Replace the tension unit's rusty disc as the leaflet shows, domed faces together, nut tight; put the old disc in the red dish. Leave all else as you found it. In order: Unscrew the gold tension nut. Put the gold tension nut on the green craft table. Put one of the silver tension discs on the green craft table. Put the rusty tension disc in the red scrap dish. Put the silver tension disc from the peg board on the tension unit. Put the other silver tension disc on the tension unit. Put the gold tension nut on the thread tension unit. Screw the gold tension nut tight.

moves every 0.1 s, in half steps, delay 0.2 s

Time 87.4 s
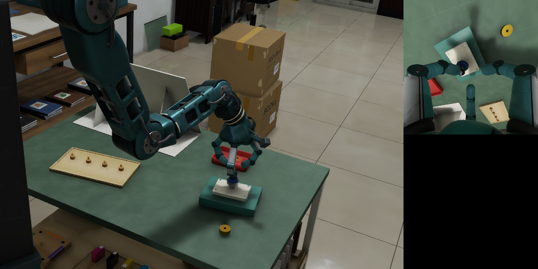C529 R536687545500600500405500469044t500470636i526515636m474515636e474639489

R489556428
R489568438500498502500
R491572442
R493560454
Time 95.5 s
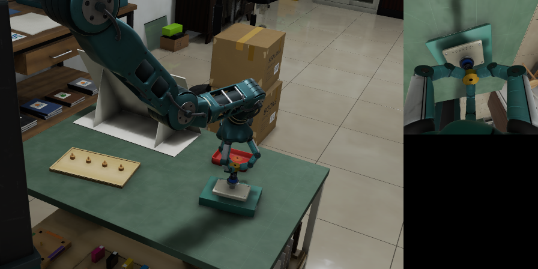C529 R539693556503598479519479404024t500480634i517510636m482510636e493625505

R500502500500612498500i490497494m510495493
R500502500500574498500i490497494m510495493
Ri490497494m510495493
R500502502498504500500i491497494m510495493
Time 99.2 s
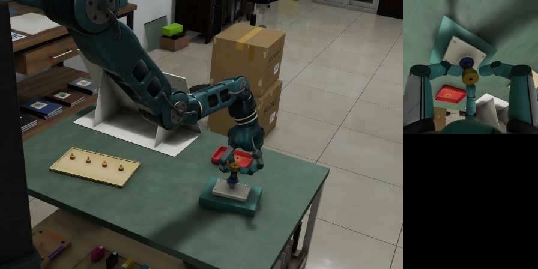C529 R538693557479598501402479505035t500474636i522513636m478513636e489626507

R502500498502426500500
R502500498502472500500
hold
hold
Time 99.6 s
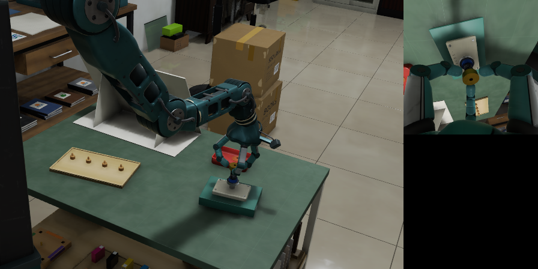C529 R538693556483598488420479444035t500474636i522513636m478513636e489627505

R500500500500504500500t500502500i498499500m501499500
R500500500500508500500t500505500i496498500m504498500
R500500500500516500500
R500500500500528500500t500504500i496498500m504498500
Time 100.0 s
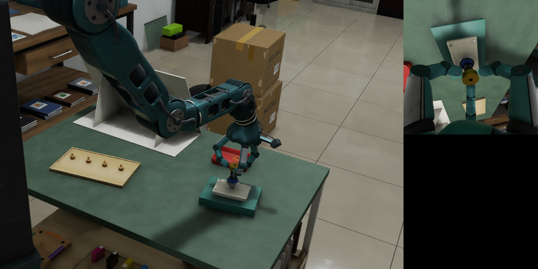C529 R538693556483598488419479445033t500475636i522512636m479512636e489627505

R498500500498562500500t500498500i496498500m504498500
R496500500498598500500t500500499i499499499m501499499
R498500500500616498500t500503498i495497497m505497497
R502500502500620498500t500508496i492495494m508495494
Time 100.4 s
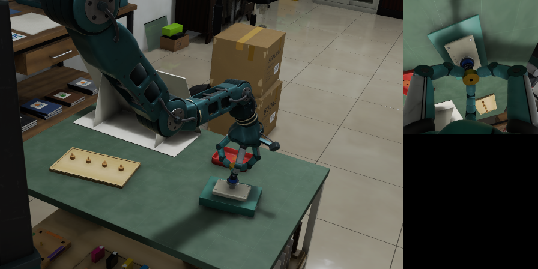C529 R537693556479598497403479487027t500476636i518510637m482510637e489626507

R502500502500620500500t500508496i492495494m509495494
R502498502500618500500
R502498502500618500500i493496495
R502498500500620500500
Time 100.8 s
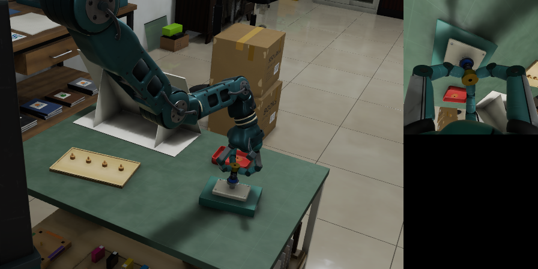C529 R538693557485598514428479567024t500478635i516509635m483510636e491622511

R502498500500618500500
R502498500500618500500
R502498500500620500500
R502498498500620500500
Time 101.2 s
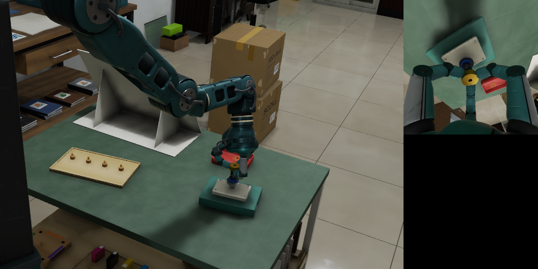C529 R538693557500598521495479598024t500478635i516509635m483510636e496617515

R502498498500618500500
R502498498502618500500
R500498498502620500500
R500498498502620500500
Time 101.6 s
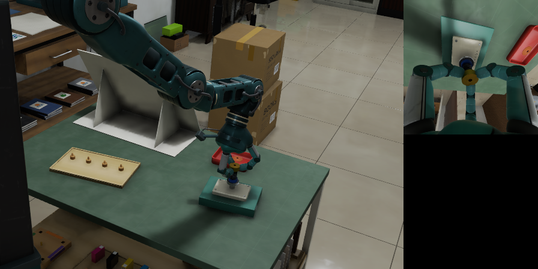C529 R539693557518598512580479557024t500478635i516509635m483510636e499614515

R500498498502620500500
R500498498500618500500
R500498498500620498500i494495496m508494494
R498498498502620498500
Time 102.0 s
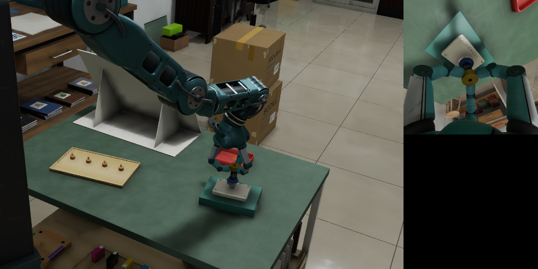C529 R540693556520598493594479474024t500478635i516509635m483510636e498618511

R498498498502618498500
R498498500500618498500
R498498500500620498500i494495496m508494494
R498498500500618498500i494495496m508494494
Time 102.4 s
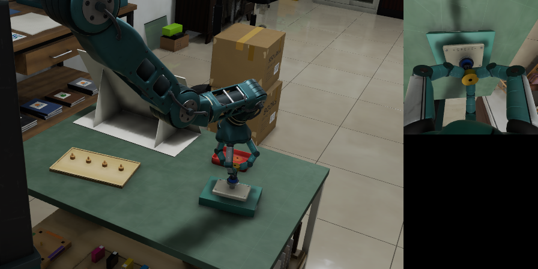C529 R539693555508598480539478410024t500478635i516509635m483510636e494624506

R498498500500618498500i494495496m508494494
R498498502500612498500i494495496m508494494
R500498502502570498500i494495496m508494494
R500498502500526498500i494494496m508494494
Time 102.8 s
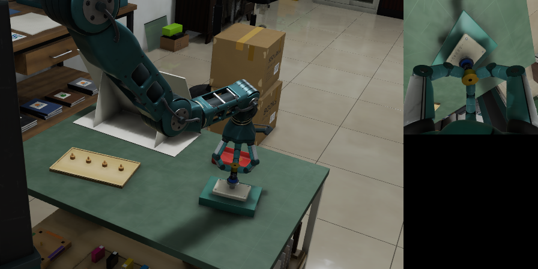C529 R538693555490598481457478413024t500478635i516509635m483510636e490627504

Ri494494496m508494494
Ri494494496m508494494
R500498502500498500500t500505497i495496496m506495495
R500498502500494500500t500502499i498498499m502498499
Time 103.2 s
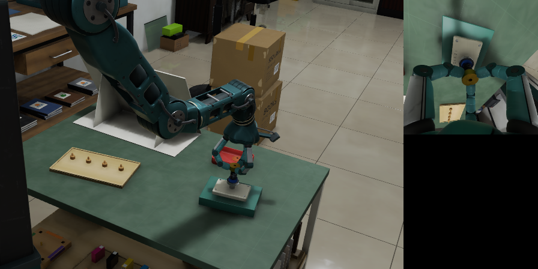C529 R538693555489598482446479418024t500478635i516509636m483510636e489627504

R500498502500490500500t500499500i501500500m499500500
R500498502500484502500t500499500
R500500500500472502500t500498500i501501500m499501500
R500500500498438502500t500497499i502501499m498501499
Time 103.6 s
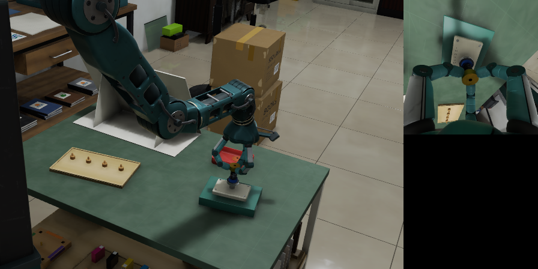C529 R538693555490598482450479416026t500477636i518510636m482510636e489627504

R500500498498402500500t500497500i502501499m497501499
R502500500500384502500i502501499
R502502500500382502500t500500501i502501500m498501500
R502500500500380502500i502501501m498501501
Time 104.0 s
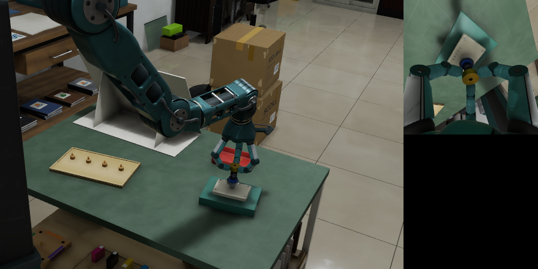C529 R539693555503598478512478403032t500474636i520512635m479512635e492625505

R500500500500380502500
R502500502500382502500
R502500502500382502500
R500500502500382502500
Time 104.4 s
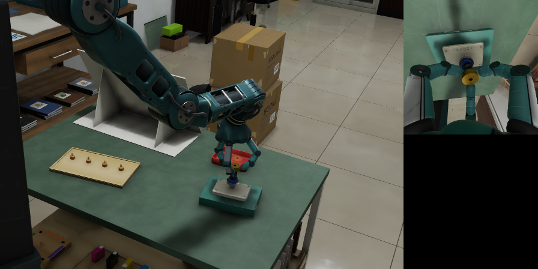C529 R539693556517598487577478440034t500474636i522512636m478513636e496621509

R500498502500382502500
R500498502500380500500
R500498502500380500500
R498500502498380500500
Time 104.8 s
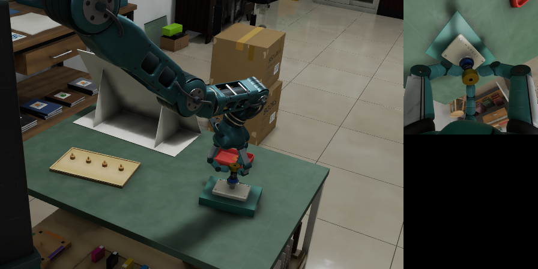C529 R540693556521598505595479521035t500474636i522513636m478513636e499615513

R498500504498382500500
R496500502498382502500
R498500500500380502500
R498500500500382500500
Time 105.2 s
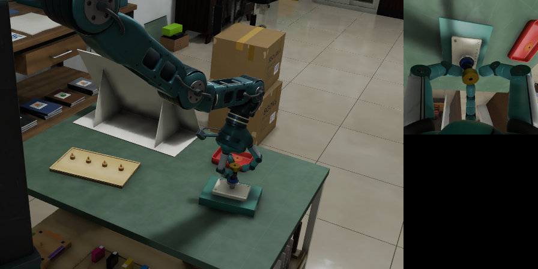C529 R539693557507598520533479592035t500474636i522513636m478513636e498614516

R496500500500380498500
R496500500500380500500
R498500500498382500500
R498500498500382500500
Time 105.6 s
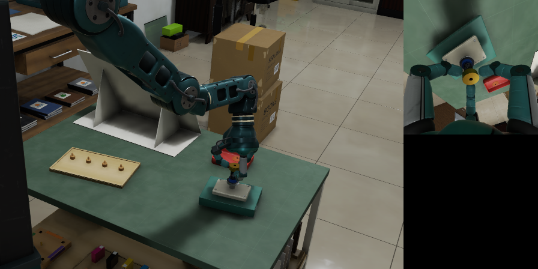C529 R538693557489598518449479583035t500474636i522513636m478513636e493620513

R498500498500382500500
R498500498500382500500
R498500498500382500500
R500500496502380500500
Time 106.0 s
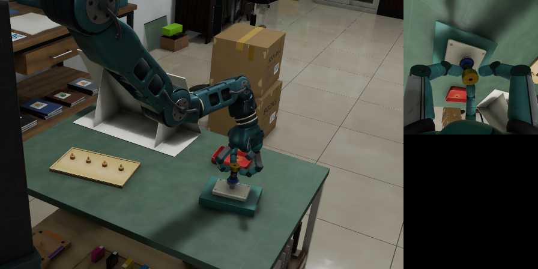C529 R538693557479598505405479525035t500474636i522513636m478513636e489625509

R502502496502390500500
R504500498500430498500
hold
hold
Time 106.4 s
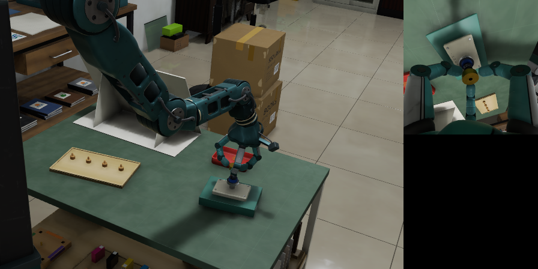C529 R538693556482598488418479447035t500474636i522513636m478513636e489627505

hold
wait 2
R498500498
hold
hold
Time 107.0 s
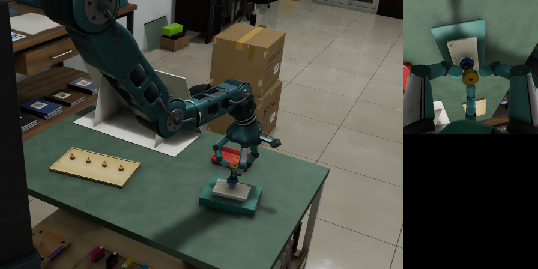C529 R538693556483598488420479444035t500474636i522513636m478513636e488627505

hold
R500500500500502500500t500506500i496498500m504498500
R500500500500508500500
R500500500500516500500t500500499i496498500m504498500
R498500500500528502500t500498499i496498500m504498500
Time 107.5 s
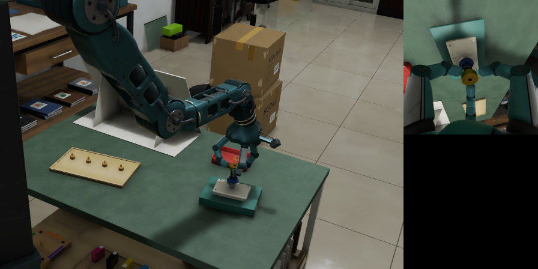C529 R538693556483598488419479445031t500476637i520512636m479512636e488627505

R496500498500562500500t500501499i499499499m501499499
R498500500500598500500t500505499i495497497m505497497
R500500502500616500500t500508496i492495494m508495494
R500500502500618500500t500509495i491495494m509495493
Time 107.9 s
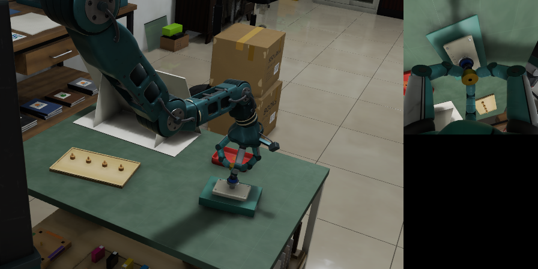C529 R537693556479598497403479487026t500476636i517510636m482510636e488626506

R502500502500620498500t500508496m509495494
R502498502500620498500i493496495
R502498500500618500500
R502498500500618500500
